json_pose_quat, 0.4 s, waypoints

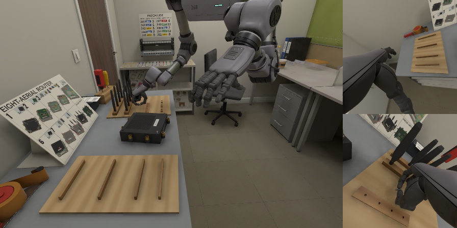R 241 -357 887, -1 -1 -100, 68 -73 0, 0, tips 15 36 108, 21 54 110, 5 43 67, -12 41 59, -27 39 54. L 470 279 1171, 0 0 -100, -96 26 0, 96, tips 15 37 107, 29 -132 104, 5 -133 105, -19 -133 101, -45 -125 82. Base. Camera 893 470 1366, -67 -58 -47, -64 77 -3
{"right": {"position": [0.241, -0.357, 0.887], "rotation": [0.002, 0.930, 0.368, -0.004], "gripper": 0.000, "thumb": [0.015, 0.036, 0.108], "index": [0.021, 0.054, 0.110], "middle": [0.005, 0.043, 0.067], "ring": [-0.012, 0.041, 0.059], "little": [-0.027, 0.039, 0.054]}, "left": {"position": [0.470, 0.279, 1.171], "rotation": [0.001, -0.607, 0.795, 0.001], "gripper": 0.096, "thumb": [0.015, 0.037, 0.107], "index": [0.029, -0.132, 0.104], "middle": [0.005, -0.133, 0.105], "ring": [-0.019, -0.133, 0.101], "little": [-0.045, -0.125, 0.082]}, "base": [0.000, 0.000, 0.000]}

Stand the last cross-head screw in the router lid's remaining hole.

{"right": {"position": [0.270, -0.308, 0.926], "rotation": [0.034, 0.812, 0.583, -0.019], "thumb": [0.016, 0.039, 0.107], "index": [0.022, 0.051, 0.108], "ring": [-0.011, 0.041, 0.059]}, "left": {"thumb": [0.015, 0.038, 0.107], "index": [0.030, -0.132, 0.104], "middle": [0.005, -0.134, 0.105]}}
